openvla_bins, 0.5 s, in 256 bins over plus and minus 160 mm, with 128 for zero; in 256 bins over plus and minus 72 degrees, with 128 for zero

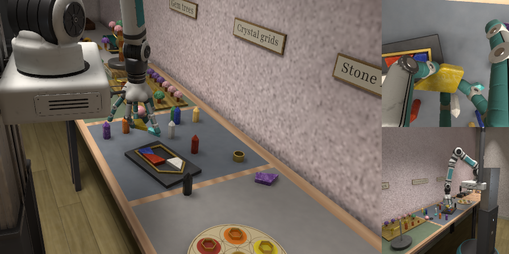R -187 -20 1233, -6 88 46, 39 -41 83, 40, tips 0 -28 146, 90 -29 145, 17 22 147, -17 22 147, -97 -32 142. Base. Camera 1480, 6 -89 -46

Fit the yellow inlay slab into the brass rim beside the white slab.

188 174 68 129 107 118 40 128 128 128 128 128 128 128 128 128 128 128 128 128 128 128 128 128 128
